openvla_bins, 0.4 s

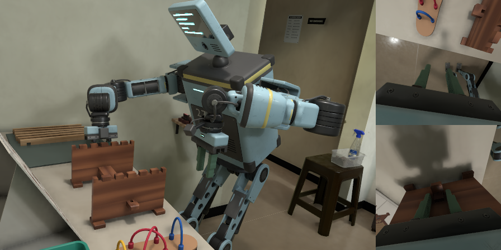R -316 124 1166, 4 100 2, 85 -5 53, 36. L 49 130 911, -11 96 27, -53 -29 80, 39. Base. Camera 546, 10 -96 -27

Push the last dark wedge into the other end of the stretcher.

127 116 131 128 127 128 84 128 128 128 128 128 128 90 128 128 128
